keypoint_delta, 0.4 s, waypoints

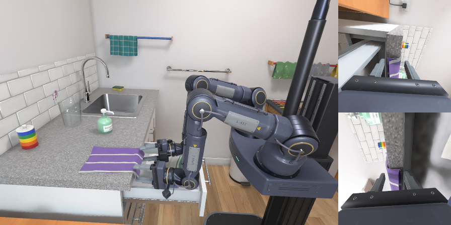R -109 552 777, -98 10 -14, 11 99 -1, 54. L -115 552 639, -97 11 21, -11 -99 0, 56. Base. Camera 1451, 1 39 92, 100 -3 0

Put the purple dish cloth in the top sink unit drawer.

R496494499500500500500500500 L497494501
